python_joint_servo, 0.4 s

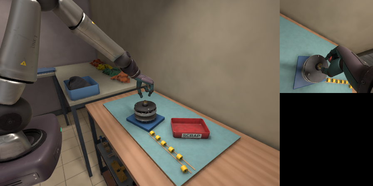R joints -25 28 -2 102 -45 23 67, 572 182 176, 0 0 -100, 100 -9 0, 17, tips 15 24 125, 15 69 125, 6 44 74, -10 40 66, -21 39 60. Torso joints 645. Base. Camera 273 -457 502, 35 84 -41, 92 -40 -3
arm.servo_j([-0.441, 0.491, -0.029, 1.778, -0.794, 0.401, 1.173])
arm.gripper.move(0.017)
arm.move_thumb(0.015, 0.024, 0.125)
arm.move_index(0.015, 0.069, 0.125)
arm.move_middle(0.006, 0.044, 0.074)
arm.move_ring(-0.010, 0.040, 0.066)
arm.move_little(-0.021, 0.039, 0.060)
torso.move(0.645)
base.move(0.000, 0.000, 0.000)

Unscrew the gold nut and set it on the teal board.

arm.servo_j([-0.445, 0.491, -0.036, 1.786, -0.800, 0.393, 1.180])
arm.move_thumb(0.014, 0.024, 0.125)
arm.move_index(0.015, 0.070, 0.125)
arm.move_middle(0.006, 0.044, 0.075)
arm.move_little(-0.021, 0.039, 0.059)
